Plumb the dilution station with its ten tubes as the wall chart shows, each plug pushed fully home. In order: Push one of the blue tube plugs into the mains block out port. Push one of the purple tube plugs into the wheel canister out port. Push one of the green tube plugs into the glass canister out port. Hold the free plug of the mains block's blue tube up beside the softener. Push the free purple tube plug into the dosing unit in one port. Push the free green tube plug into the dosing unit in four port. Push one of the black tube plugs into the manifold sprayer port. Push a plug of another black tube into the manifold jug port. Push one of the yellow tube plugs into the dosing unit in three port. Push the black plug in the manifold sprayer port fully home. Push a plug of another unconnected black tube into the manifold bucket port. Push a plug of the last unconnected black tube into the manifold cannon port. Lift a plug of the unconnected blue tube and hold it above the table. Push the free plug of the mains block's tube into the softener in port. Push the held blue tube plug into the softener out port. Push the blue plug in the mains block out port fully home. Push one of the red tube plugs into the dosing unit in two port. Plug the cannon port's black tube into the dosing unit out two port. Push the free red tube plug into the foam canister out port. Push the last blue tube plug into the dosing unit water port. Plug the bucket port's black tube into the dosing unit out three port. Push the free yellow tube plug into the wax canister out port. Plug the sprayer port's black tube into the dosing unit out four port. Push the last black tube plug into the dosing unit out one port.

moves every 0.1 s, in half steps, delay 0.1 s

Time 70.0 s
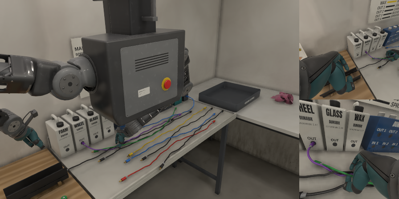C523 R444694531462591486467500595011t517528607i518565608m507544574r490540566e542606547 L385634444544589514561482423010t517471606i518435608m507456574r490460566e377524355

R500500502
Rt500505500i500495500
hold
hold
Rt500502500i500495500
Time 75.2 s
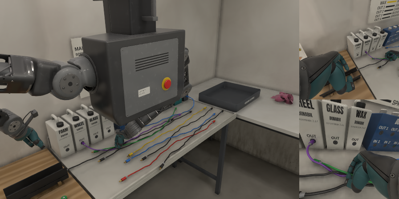C523 R443697531462592487467500594000t518536608i520552609m506544574r490540566e541607546 L386634444544589514561482423010t517471606i518435608m507456574r490460566e377524355

Rt503523484i505480483m500500497
R500498502m500500497r500500497
R505486506500496500500i505481484m500500497r500500497
R507474511500494500500m500500497
R508472515500494500500m500500497r500500497
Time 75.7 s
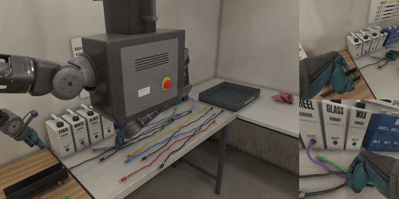C523 R443695531462592486466500594000t518537607i519551608m506544570r490541562e542606546 L385634444544589514561482423010t517471606i518435608m507456574r490460566e377524355

R506474513500494500500m500500497
Rm500500497r500501497e506484513
Rm500500497
R500500500m500500497r500501498
Rm500501498r500501498
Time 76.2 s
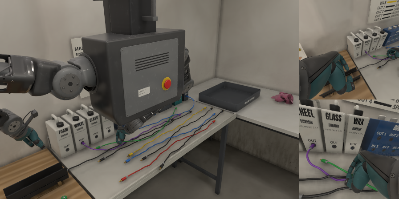C523 R445691533463592485462500593000t518537607i519551608m506544565r490541558e544602550 L386634444544589514561482423010t517471606i518435608m507456574r490460566e377524355

hold
Rr500501499
R500500504500498500500
R504502520500494500500
R509504543500488500500
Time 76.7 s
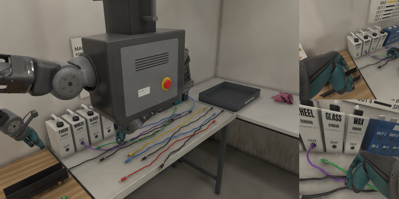C523 R445691533463592485462500593000t518537607i519551608m506545563r490543556e545602550 L385634444544589514561482423010t517471606i518435608m507456574r490460566e377524355

R516506567500480500500
R519510576500476500500
R516516569500478500500
R512522549498484500500
R505528526e492500503
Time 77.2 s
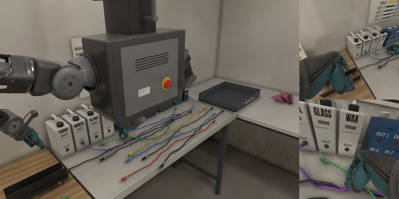C523 R449693549466592479447500585000t518537607i519551608m506545563r490543556e549594554 L386634445544589514561482423010t517471606i518435608m507456574r490460566e377524355

R503528510500498500500t503521486i505481485e490508497
R500518502t502515491i503489491m500500502r500499503e494508497
Rt500502497i500503497m500499504r500499505
R500500500t499494501i498512500m500499509r500496507
Rt499491502i498513500m500499505r500498507
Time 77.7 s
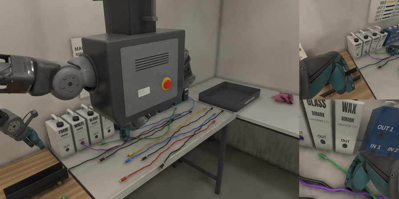C523 R449698552467591477444500583000t518537606i519553607m506544565r490542558e547595554 L385634444544589514561482423010t517471606i518435608m507456574r490460566e377524355

Rt499491502i498511501m500500503r500499506
Rt500496499i500504500m500500502r500501503
Rt500499499i500499500m500500504
R500496500i500498500
R500482500i500499500
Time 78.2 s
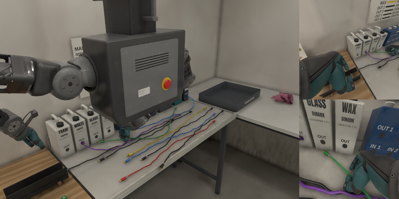C523 R449698552467591477444500583011t517529607i517566608m506544571r490540566e547595554 L385634444544589514561482423010t517471606i518435608m507456574r490460566e377524355

R498470498
R489466491
R476470481
R456482463500504500500
R440494450e453528493
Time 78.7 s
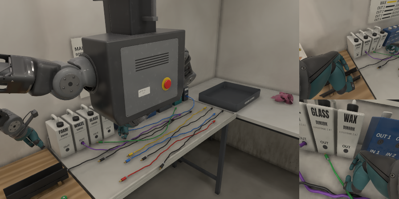C523 R447691550467592477445500583010t518529606i518565608m506543574r490540566e548593556 L386634444544589514561482423010t517471606i518435608m507456574r490460566e377524355

R435500445500504500500e445532490
R440498452500506500500e446530488
R456500463
R469500475500502500500
R485500490
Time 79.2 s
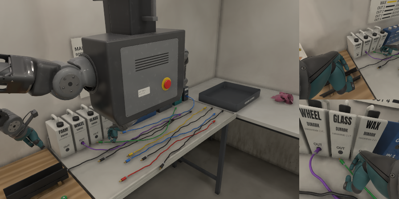C523 R432690538466591478448501586010t518529606i518565608m506543574r490540566e535600553 L385634444544589514561482423010t517471606i518435608m507456574r490460566e377524355

R496500496
hold
hold
hold
R496500502500508500500
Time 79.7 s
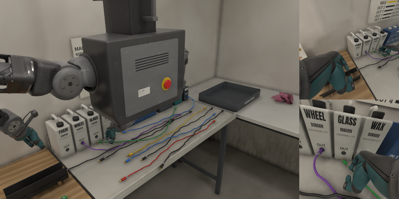C523 R430690537466591479448501586010t518529606i518565608m506543574r490540566e534601552 L385634444544589514561482423010t517471606i518435608m507456574r490460566e377524355

R492502503500516500500t500499500i500501500
R486502504500526500500
R481502506500532500500i500502500
R479502508502536500500t500499500e467526478
R477504509502540500500t500499500e463526474
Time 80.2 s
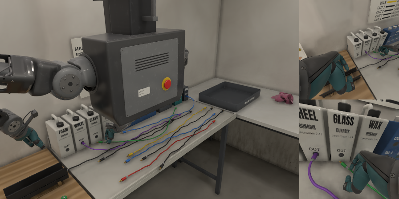C523 R427691538462591486467501594012t517528606i518566608m506544574r490540566e531605549 L386634444544589514561482423010t517471606i518435608m507456574r490460566e377524355

R477502509500540500500e460526470
R477504507500540500500t500499500i500501500e460526468
R479504506500540500500
R477502507500540500500t500498500
R477502509500538498500
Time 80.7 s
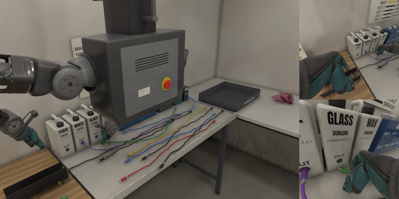C523 R421692541459591499499501600014t518527606i518567608m506544574r490540566e521612541 L386634444544589514561481423010t517471606i518435608m507456574r490460566e377524355

R477504509502538498500i499501500
R479506506502536500500
R482508504500530500500e454508471
R489520505500518500500
R494530505t499501500i500499500
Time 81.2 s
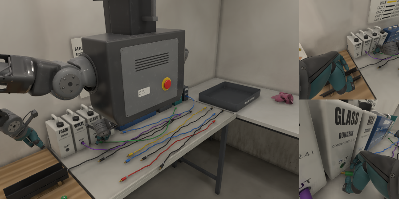C523 R415693543462592512533501594016t518525606i517569608m506544574r490540566e509617532 L385634444544589514561481423010t517471606i518435608m507456574r490460566e377524355

R504528498500492500500
R505514493500480500500
R506502495502472500500t500503499i500497499m500500499r500500499
R506500495500470500500t501506498i501494497m500500497r500500497
R505500493500468500500t501511497i502490496
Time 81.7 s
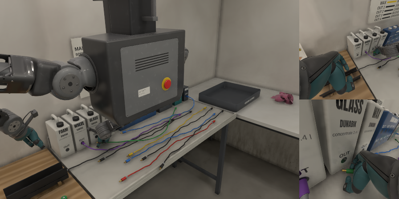C523 R416698542461592508520500598013t517528606i517567607m506544574r490540565e509617532 L385634444544589514561482423010t517471606i518435608m507456574r490460566e377524355

R506502495500470500500t501512496i502489495m500500497r500500497e523486528
R504508498500478500500t501508498i501493498m500500497r500500497
R502512500500488500500t500493502i499506503m500500502r500500503
R502510498t499491503i498507504m500499503
R502508498t499490503i499508504
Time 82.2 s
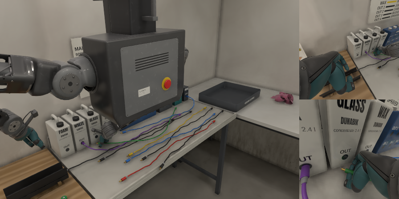C523 R417699541460592501501500600004t518534604i518561605m507543571r490540563e514614537 L386634445544589514561482423010t517471606i518435608m507456574r490460566e377524355

Rt499499503i499504503m500500503
Rt499501502i499502502
hold
Rt499503501i500501501
Rt499504501
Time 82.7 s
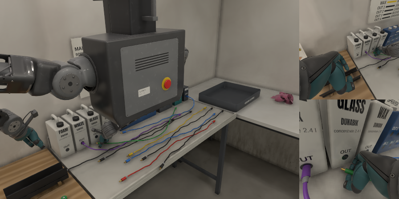C523 R416698541460591500501500600007t518531606i518564607m507543573r490540566e514614537 L385634444544589514561482423010t517471606i518435608m507456574r490460566e377524354

hold
hold
hold
hold
Rt499502501
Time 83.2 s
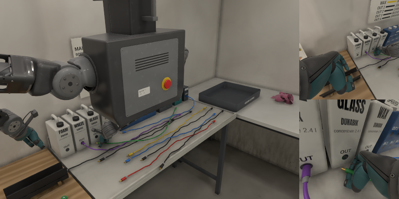C523 R417698541460591500501500600004t519535606i518564607m507543574r490540566e514614537 L386634444544589514561482423010t517471606i518435608m507456574r490460566e377524355

Rt500504497i501494498m500501499r500500499
Rt500512493i502487494m500500497r500500497
R502508500t502517489i504482490m500500497
R502490496t501516491i503484492m500500497r500500497
R502472496t501516491i503484492m500500497r500500497
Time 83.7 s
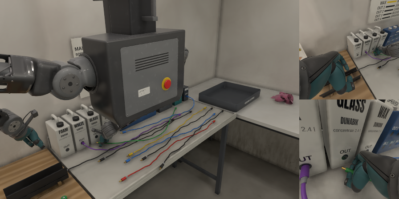C523 R417699541460592501501500600000t519538604i518560605m507543571r490540563e514614537 L385634445544589514561482423010t517471606i518435608m507456574r490460566e377524355

R500458500498504502500t501514493i503485493m500500497
R502456500496510502500t501510495i501489495m500500497r500500497
R503464494492518501500t501506497i501492496m500500497e503496506
R507474491488526503500t500505498i501493497m500500497r500501497e498500498
R507480489486530504500m500500497e497506490
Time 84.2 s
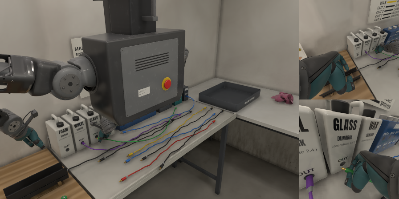C523 R417689540459591500510504599000t518538605i518561607m507543566r490540559e517613539 L386634444544589514561482423010t517471606i518435608m507456574r490460566e377524355

R509484489486532504500i501493496m500501498r500501498e498510484
R507486487486534504500t501508497i502491496m500501498r500501499e496512482
R507488489486534504500e494512483
R507494489488532503500m500501499r500501499e496512482
R509498489488532503500e496512480
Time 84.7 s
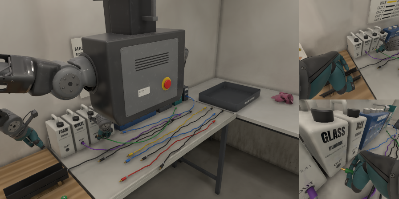C523 R419685537455590502539517590000t518537605i519561607m507545563r490542556e516616536 L385634444544589514561482423010t517471606i518435608m507456574r490460566e377524355

R509502489486534504500e496512478
R507504489486534504500
R507506489486534504500e498518466
R507508489486532504500e501524456
R502510496490526503500e499522456
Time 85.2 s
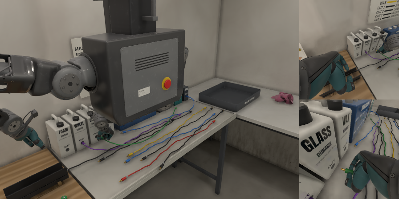C523 R421686535453588505563530572001t518537605i519561607m507545562r490543556e515619529 L385634444544589514561482423010t517471606i518435608m507456574r490460566e377524355

R492510505494520503500e492516461
R484512516496512502500e483508476
R482512518
R487506513
R494500505500500500500
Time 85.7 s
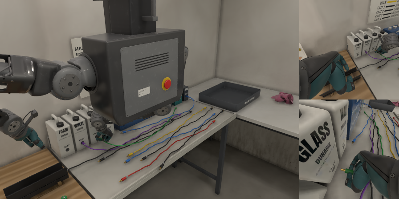C523 R419689537452588507571534562001t517537605i519561608m507545562r490543556e513623521 L385634444544589514561482423010t517471606i518435608m507456574r490460566e377524355

hold
R500500500t503508496i501491495
hold
hold
hold
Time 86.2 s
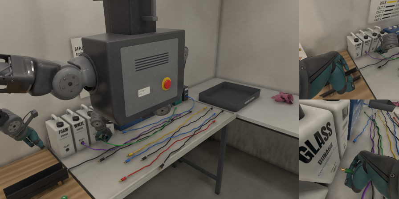C523 R418689537452588506571534562001t518537605i518560607m507545562r490543556e512622522 L386634444544589514561482423010t517471606i518435608m507456574r490460566e377524355

hold
hold
hold
hold
R492502503502504502500
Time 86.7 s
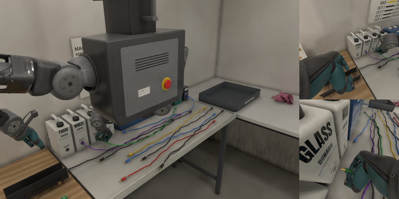C523 R418689537452588506571534562001t519537605i518560607m507545562r490543556e512622522 L386634444544589514561482423010t517471606i518435608m507456574r490460566e377524355

R485502508502508504500
R481500510503508506500
R483500512502506504500
R485500512
R485500512
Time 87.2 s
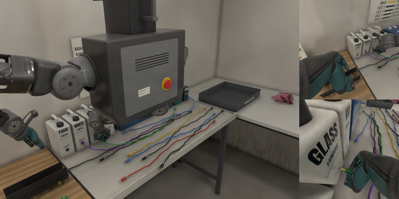C523 R415689540450586511573535559001t519537605i518560607m507545562r490543556e509622520 L386634444544589514561482423010t517471606i518435608m507456574r490460566e377524355

hold
R495498507i502490495
Rt503511495i502488493
Rt504513494i503487492
Rt503515493i503485491
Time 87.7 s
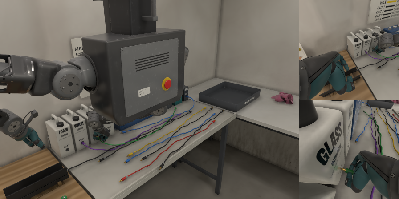C523 R414689540450586511573535559000t518537605i518560607m507545562r490543556e507622520 L386634444544589514561481423010t517471606i518435608m507456574r490460566e377524355

Rt504516491i504483490
Rt504518490i502481488
hold
hold
R500498500
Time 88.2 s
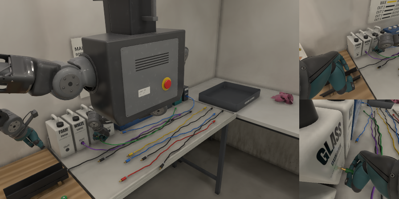C523 R413689540450586511573535559000t518538605i518560607m507545562r490543556e507622520 L386634444544589514561481423010t517471606i518435608m507456574r490460566e377524355

R504498496
R505498493
R502500496t503513493i503486492r500501499
R496500502t502509496i502490494m500500499
R491498509t501506498i501492496
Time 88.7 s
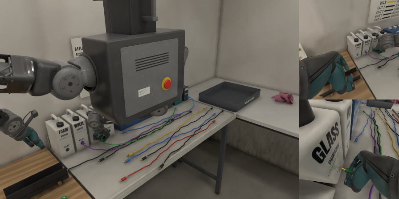C523 R414689539450586511573535559000t520538605i518560607m507545562r490543555e508622520 L386634444544589514561481423010t517471606i518435608m507456574r490460566e377524355

R491498507
Rt502508496i502490495m500500501
R494498505t502511495i502489494r500500501
Rt503513493i503487492
Rt503515492i503485491
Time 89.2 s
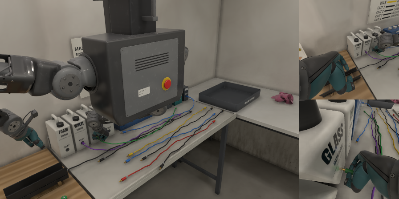C523 R413689540450586511573535559000t519537606i518560607m507545562r490544555e506622520 L386634444544589514561481423010t517471606i518435608m507456574r490460566e377524355

Rt503513493i503486492
Rt502514492i501484490
Rt503516490i502483489
Rt503518489i504482489
R496498504
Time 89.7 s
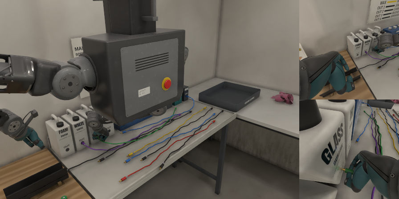C523 R413689540450586511573535559000t519538605i519560607m507545563r490544556e506622520 L386634444544589514561481423010t517471606i518435608m507456574r490460566e377524355

R493494511
R488492515
R482490518
R482492518t502518488
R482492520
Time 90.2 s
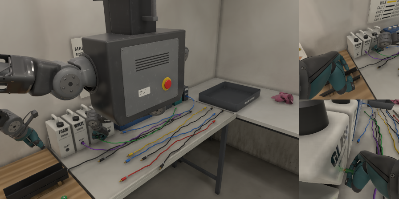C523 R412688542451586510573535559000t518538605i518560607m507545563r490544556e505621520 L386634444544589514561481423010t517471606i518435608m507456574r490460566e377524355

R480492520
R478490521
R480490516502500502500e487492510
hold
R482488516502500504500
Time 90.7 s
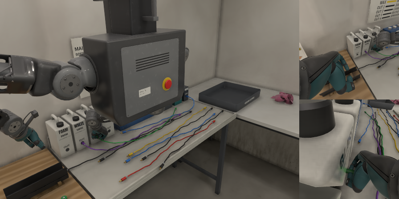C523 R411688543451586511573535559000t516539605i518561607m507545563r490544556e503621521 L386635444544589514561481423010t517471606i518435608m507456574r490460566e377524355

hold
hold
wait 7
R495490507t505515490i504483490m500500501r500499501
R508488499t504506497i502491496m500499505r500498504
R523472491t502495500i500500499m500498510r500497508
